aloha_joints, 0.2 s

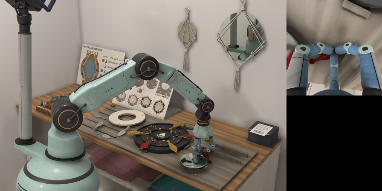R joints 32 52 74 6 47 -26, 492 -333 25, 0 0 -100, 99 -17 0, 7, tips 0 -11 133, 10 6 133, -10 5 133. Torso joints 259. Base. Camera -856 -1093 950, 71 59 -38, 63 -77 -2
[0.564, 0.900, 1.292, 0.101, 0.824, -0.456, 0.05, 0.000, -0.011, 0.133, 0.010, 0.006, 0.133, -0.010, 0.005, 0.133, 0.259, 0.000, 0.000, 0.000]

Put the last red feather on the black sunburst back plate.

[0.562, 0.915, 1.292, 0.101, 0.806, -0.454, 0.05, 0.000, -0.011, 0.133, 0.010, 0.006, 0.133, -0.010, 0.005, 0.133, 0.259, 0.000, 0.000, 0.000]
